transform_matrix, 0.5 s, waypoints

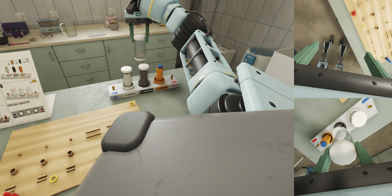R 397 -716 279, -1 1 -100, 97 26 -1, 55. L 431 -34 317, 0 0 -100, 0 -100 0, 110. Base. Head -70 40. Camera 129 -80 502, 26 -72 -64, -94 -34 0
right matrix: -0.261 0.965 -0.011 0.397 0.965 0.261 0.005 -0.716 0.008 -0.009 -1.000 0.279; gripper: 0.055
left matrix: 1.000 0.000 -0.001 0.431 0.000 -1.000 0.000 -0.034 -0.001 0.000 -1.000 0.317; gripper: 0.110
base: 0.000 0.000 0.000
head: -1.221 0.695

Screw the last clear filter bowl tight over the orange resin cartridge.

right matrix: -0.435 0.901 -0.015 0.318 0.901 0.435 0.001 -0.759 0.008 -0.013 -1.000 0.268; gripper: 0.046
left matrix: 1.000 0.000 0.000 0.431 0.000 -1.000 0.001 -0.034 0.000 -0.001 -1.000 0.318
head: -1.220 0.696
